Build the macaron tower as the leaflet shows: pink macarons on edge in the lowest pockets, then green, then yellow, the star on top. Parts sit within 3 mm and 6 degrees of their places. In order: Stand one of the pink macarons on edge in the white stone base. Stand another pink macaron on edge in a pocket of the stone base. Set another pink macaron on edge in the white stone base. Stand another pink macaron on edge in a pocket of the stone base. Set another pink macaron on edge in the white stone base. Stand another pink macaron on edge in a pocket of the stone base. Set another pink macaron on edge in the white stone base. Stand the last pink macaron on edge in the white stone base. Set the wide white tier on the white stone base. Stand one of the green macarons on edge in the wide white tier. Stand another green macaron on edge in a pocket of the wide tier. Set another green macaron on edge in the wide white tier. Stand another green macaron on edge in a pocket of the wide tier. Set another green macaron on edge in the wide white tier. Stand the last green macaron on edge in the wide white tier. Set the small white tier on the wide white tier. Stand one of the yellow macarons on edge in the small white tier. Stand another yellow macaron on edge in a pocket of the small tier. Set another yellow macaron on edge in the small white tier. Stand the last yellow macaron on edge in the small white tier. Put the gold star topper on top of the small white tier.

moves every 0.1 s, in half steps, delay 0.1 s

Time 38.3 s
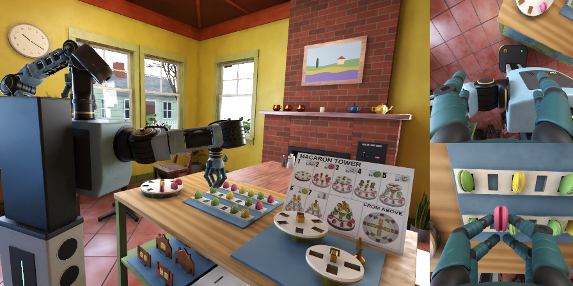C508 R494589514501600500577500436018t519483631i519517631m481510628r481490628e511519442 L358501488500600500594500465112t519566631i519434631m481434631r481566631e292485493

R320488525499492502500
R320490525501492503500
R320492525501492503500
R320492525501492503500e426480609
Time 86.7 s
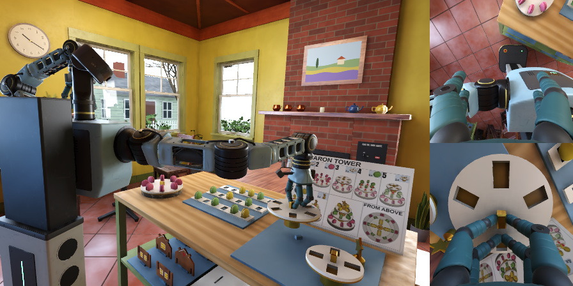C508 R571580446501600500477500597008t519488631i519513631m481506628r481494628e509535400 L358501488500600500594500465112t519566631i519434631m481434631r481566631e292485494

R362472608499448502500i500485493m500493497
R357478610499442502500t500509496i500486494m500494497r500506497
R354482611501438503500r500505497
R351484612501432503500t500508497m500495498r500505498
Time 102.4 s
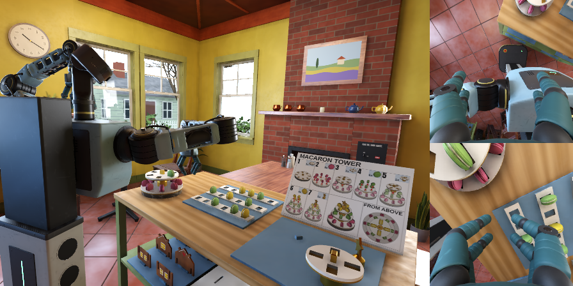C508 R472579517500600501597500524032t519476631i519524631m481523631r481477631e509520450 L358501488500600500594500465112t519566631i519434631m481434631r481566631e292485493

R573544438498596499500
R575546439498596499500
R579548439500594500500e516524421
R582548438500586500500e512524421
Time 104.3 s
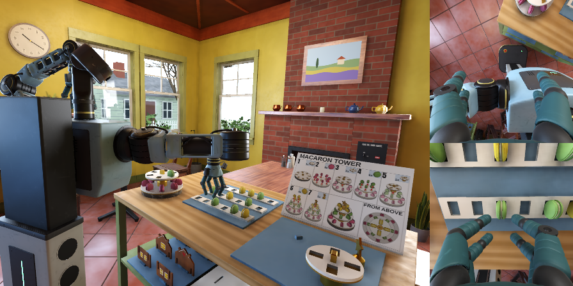C508 R499595497500600500574500433032t519476631i519524631m481523631r481477631e514528423 L358501488500600500594500465112t519566631i519434631m481434631r481566631e292485493

hold
R498520499
R499542497
R499554497
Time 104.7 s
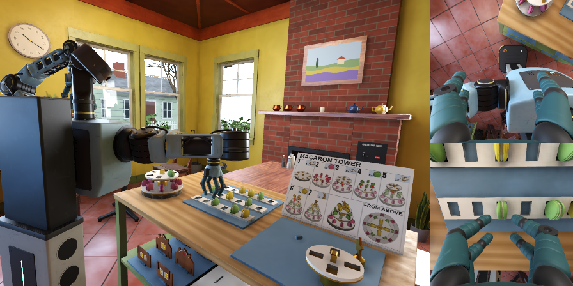C508 R499597497500600500574500433032t519476631i519524631m481523631r481477631e514529424 L358501488500600500594500465112t519566631i519434631m481434631r481566631e292485493

R499550497t500505500i500495500m500495500r500505500
R499538497
R498526499t500505500i500495500r500505500
R496514498t500505500i500495500m500495500r500505500
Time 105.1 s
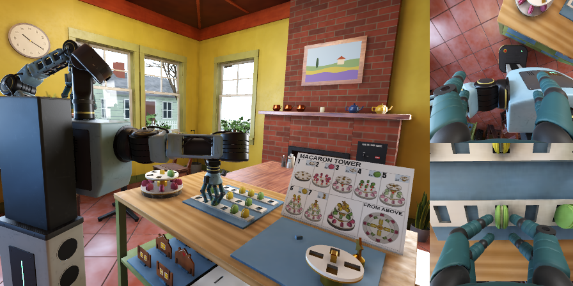C508 R499605497500600500574500433023t519481631i519520631m481519631r481481631e514530425 L358501488500600500594500465112t519566631i519434631m481434631r481566631e292485493

Rt500503499i500496499m500497499r500504499
Rt500506498i500491497m500492497r500508497
R498496499
R498474499i500491497m500494498r500506498
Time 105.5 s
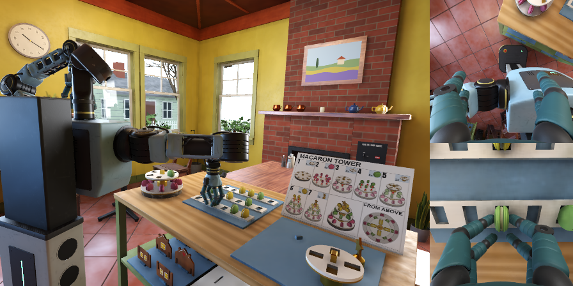C508 R499606497500600500574500433018t519483631i519518631m481513629r481488629e515530425 L358501488500600500594500465112t519566631i519434631m481434631r481566631e292485493

R493446501
R464422514500494500500
R429410527500486500500
R393412545500476500500e493466577
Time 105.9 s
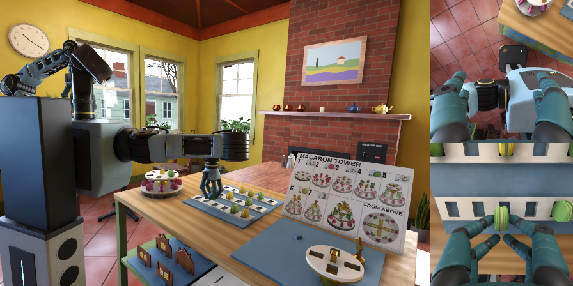C508 R494595499500600500576500435018t519483631i519518631m481510628r481491628e514528426 L358501488500600500594500465112t519566631i519434631m481434631r481566631e292485493

R370420556500466500500e485458602
R356428561499458502500e477454616
R351432563499454502500e463454625
R351434563499450502500e452456626
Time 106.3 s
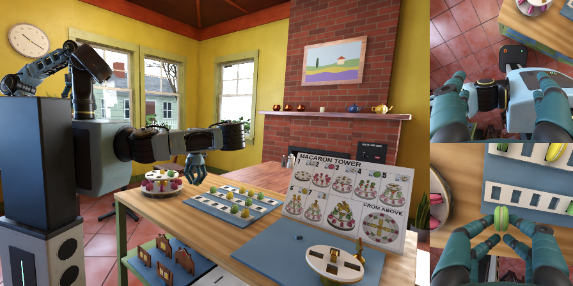C508 R472582509500600500589500454018t519483631i519518631m481510628r481491628e511521444 L358501488500600500594500465112t519566631i519434631m481434631r481566631e292484494

R350436564500450500500e437458627
R347444565500452500500e423462625
R346456565501454503500e409470622
R354484562501460503500
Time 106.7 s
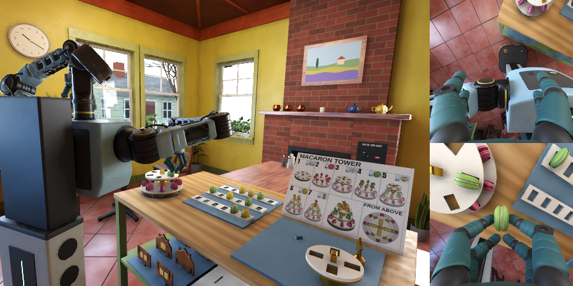C508 R447572521501600499598499480018t519483631i519518631m481510628r481491628e499514466 L358501488500600500594500465112t519566631i519434631m481434631r481566631e292485493

R371512555501468503500
R408538537
R447546521504490502500
R479536507
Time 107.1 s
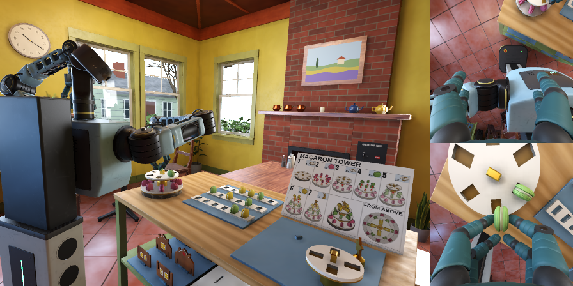C508 R429576528501600499600499494018t519483631i519518631m481510628r481491628e487515479 L357502488500600500594500465112t519566631i519434631m481434631r481566631e292485493

R496520500
R501508498
hold
hold
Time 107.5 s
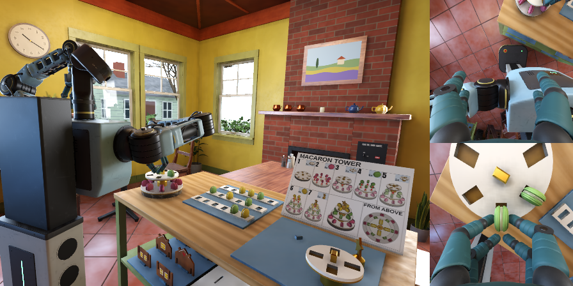C508 R429579529500600500600500495018t519483631i519518631m481510628r481491628e487516479 L357501488500600500594500465112t519566631i519434631m481434631r481566631e292485493

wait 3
R502498496
hold
R502498496
hold
hold
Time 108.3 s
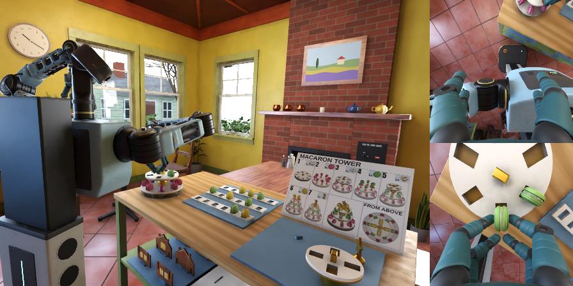C508 R429579528500600500600500495018t519483631i519518631m481510628r481491628e487516479 L357501488500600500594500465112t519566631i519434631m481434631r481566631e292485493

R501514498
R501526498
R499532497
R499526497
R500518496
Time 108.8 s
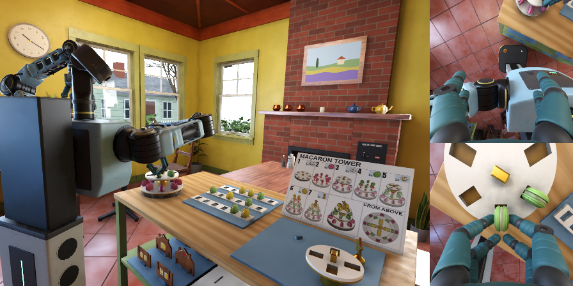C508 R429583528500600500600500495018t519483631i519518631m481510628r481491628e487518480 L357501488500600500594500465112t519566631i519434631m481434631r481566631e292485493

R501510498t500504499i500494498
Rt500501500i500498500
R501500498t500499500i500501500m500501500r500499500
R501496498t500497500i500503500m500503500r500497500
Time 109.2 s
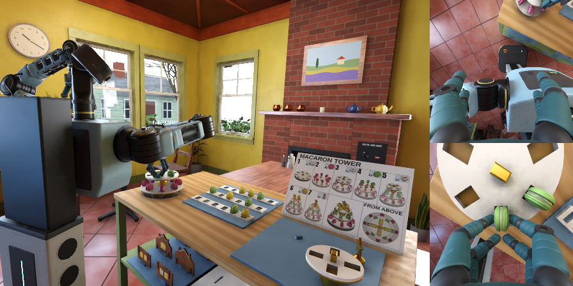C508 R429585528500600500600500495019t519483631i519518631m481510628r481491628e487519480 L357501488500600500594500465112t519566631i519434631m481434631r481566631e292485493

R501490498t500495500i500505500m500506501r500494501
R499470497t500494500i500506500m500509502r500490502
R504450495t500496500i500503500m500509502r500490502
R524440483499502502500m500508502r500492502
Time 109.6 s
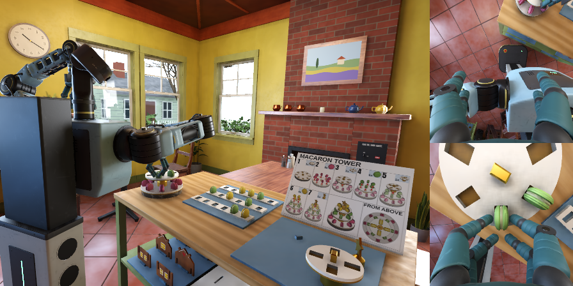C508 R429582528500600500600500495030t519477631i519523631m481516629r481484629e487517479 L357502488500600500594500465112t519566631i519434631m481434631r481566631e292485493

R552442467499504502500r500494501
R590462448500512500500e569484427
R620484432500518500500e583494403
R636506422498526499500m500502500
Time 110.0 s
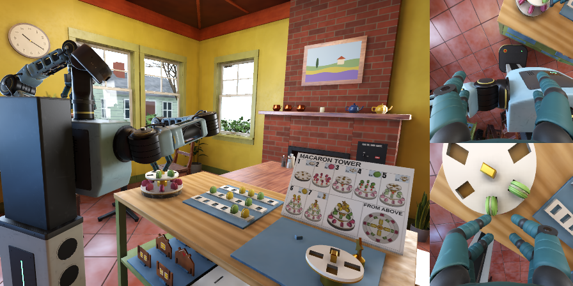C508 R439574523500600501600500491031t519476631i519524631m481522631r481477631e497515468 L357502488500600500594500465112t519566631i519434631m481434631r481566631e292485493

R643520419498530499500
R641530418498534499500
R641538418498536499500
R640542419496538498500
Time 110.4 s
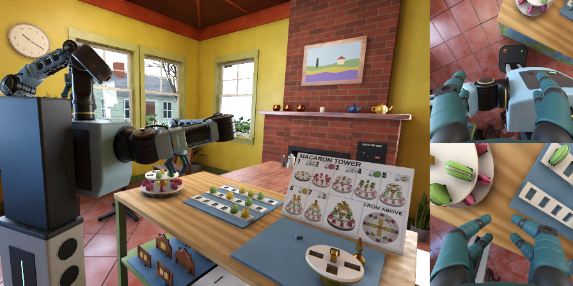C508 R462577510499600501596501474031t519476631i519524631m481524631r481477631e510520446 L358501488500600500594500465112t519566631i519434631m481434631r481566631e292485493

R640544419496538498500
R640544419496538498500
R640544419498538499500
R640542419498536499500
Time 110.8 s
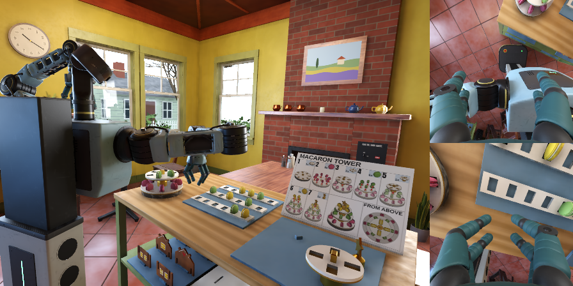C508 R486584497499600501588501453031t519476631i519524631m481524631r481477631e514527423 L358501488500600500594500465112t519566631i519434631m481434631r481566631e292485493

R639542421499534497500
R631540424497528496500
R620536432497522496500
R596530445499516497500
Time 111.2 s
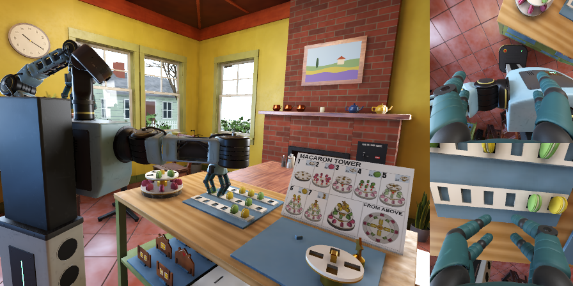C508 R509591485499600500578501438031t519476631i519524631m481524631r481477631e512532407 L358501488500600500594500465112t519566631i519434631m481434631r481566631e292485493

R569520460499510497500
R539512475499506497500
hold
hold
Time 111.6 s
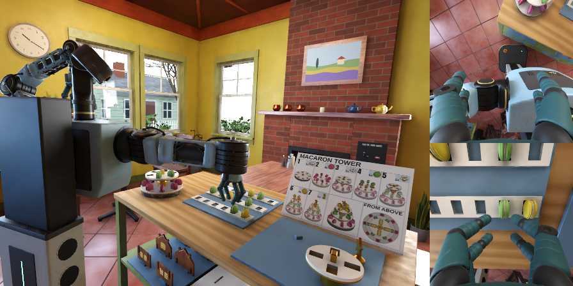C508 R520594479499600500574501433031t519476631i519524631m481524631r481477631e511533403 L358501488500600500594500465112t519566631i519434631m481434631r481566631e292485494

hold
hold
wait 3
R496498500
hold
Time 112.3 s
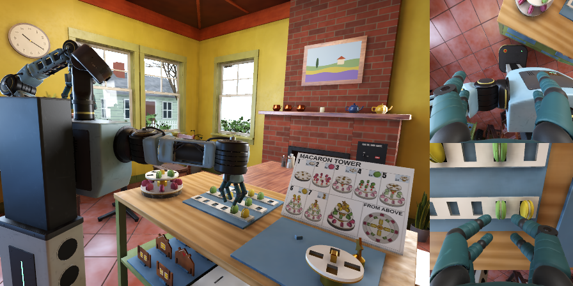C508 R520595478500600500574500433031t519476631i519524631m481524631r481477631e511533403 L358501488500600500594500465112t519566631i519434631m481434631r481566631e292485494

hold
hold
R496520498
R496540498
R496552498
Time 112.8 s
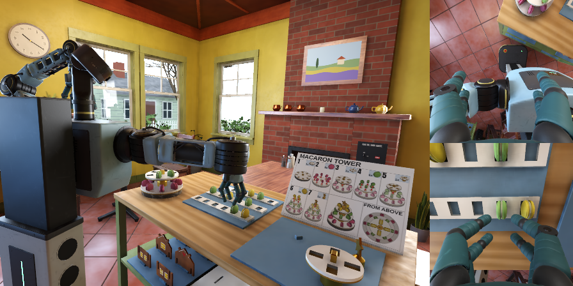C508 R520596479500600500574500433031t519476631i519524631m481524631r481477631e511533403 L358501488500600500594500465112t519566631i519434631m481434631r481566631e292485494

R498548499t500505500i500495500m500496500r500504500
R499538497
R499526497i500495500
R499514497t500505500i500495500m500496500r500504500
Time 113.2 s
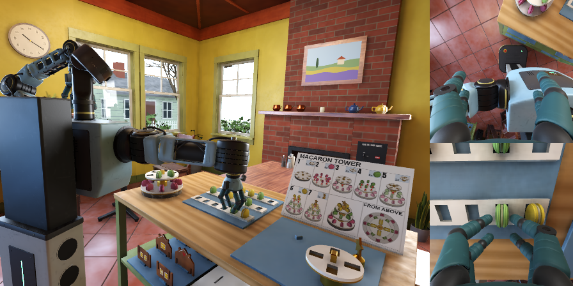C508 R520604478500600500574500433023t519480631i519520631m481521631r481480631e511533404 L358501488500600500594500465112t519566631i519434631m481434631r481566631e292485493

R498506499m500496500r500504500
Rt500501500i500499500m500496500
R498496499t500502499i500496498m500498499
R498474499t500505498i500491497m500494498r500506498
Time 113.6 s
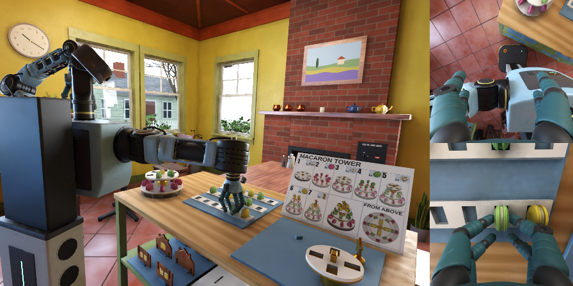C508 R520606478500600500574500433020t519482631i519519632m481517631r481483631e511533405 L358501488500600500594500465112t519566631i519434631m481434631r481566631e292485494

R492448503
R464426518500502500500t500506498i500491497r500506498
R429420536500504500500m500497499r500503499
R390428560500508500500
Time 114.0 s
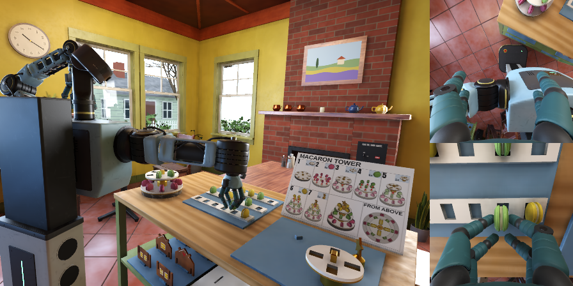C508 R517597480500600500574500432018t519483631i519517631m481512629r481489629e511532405 L358501488500600500594500465112t519566631i519434631m481434631r481566631e292485493

R365440574499510502500e520474586 Le499500502
R350448582499512502500e518462609
R345452584500514500500
R343454583500516500500
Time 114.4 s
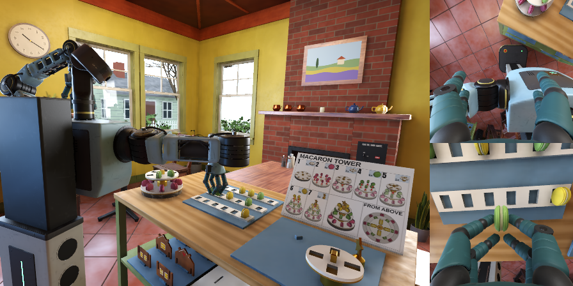C508 R495587493500600500570500428018t519483631i519517631m481511628r481490629e514527422 L358501488500600500594500465112t519566631i519434631m481434631r481566631e292485494

R343454583499518502500
R342454585501518503500
R340454586501518503500e452452652
R340454586501518503500e432452652
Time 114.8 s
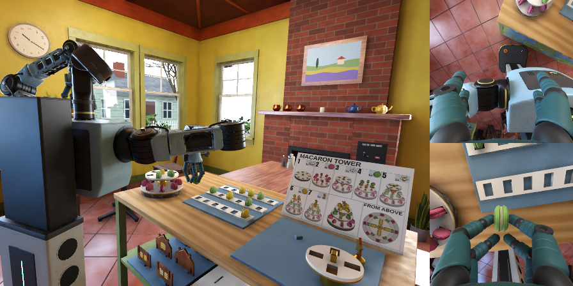C508 R470579507501600499562499422018t519483631i519517631m481511628r481490629e510519447 L358501488500600500594500465112t519566631i519434631m481434631r481566631e292485494

R340456586502518501500e415454645
R340460586502518501500e400462636
R340468586504518502500
R340478586503516504500
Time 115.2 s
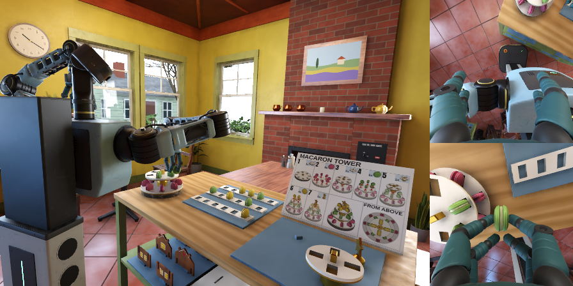C508 R443572522501600499554499416018t519483631i519517631m481511628r481490629e494512471 L357501488500600500594500465112t519566631i519434631m481434631r481566631e292485494

R343492583503514504500
R361510574502510501500
R386526560502508501500
R425540539504506502500
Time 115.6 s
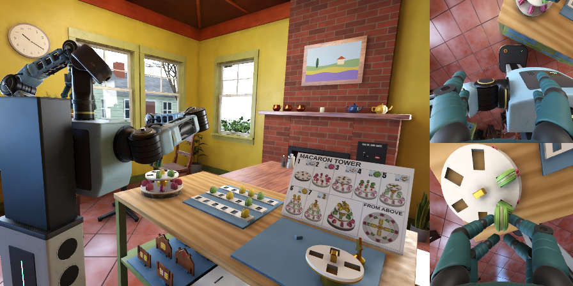C508 R419572536501600498547498412018t519483631i519517631m481511628r481490629e473513486 L357502488500600500594500465112t519566631i519434631m481434631r481566631e292485494

R459546520
R486536506
hold
hold
